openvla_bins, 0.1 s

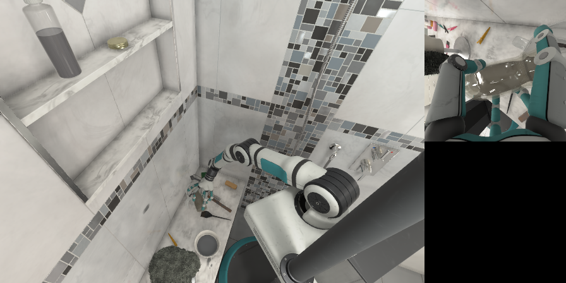R -81 367 1317, -39 90 20, 75 19 64, 67, tips 0 -41 146, 97 -31 141, 22 32 146, -24 36 146, -89 -29 145. Camera 1400, 3 -68 -74

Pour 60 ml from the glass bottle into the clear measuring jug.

128 128 128 128 128 128 83 128 128 128 128 128 128 128 128 128 128 128 128 128 128 128
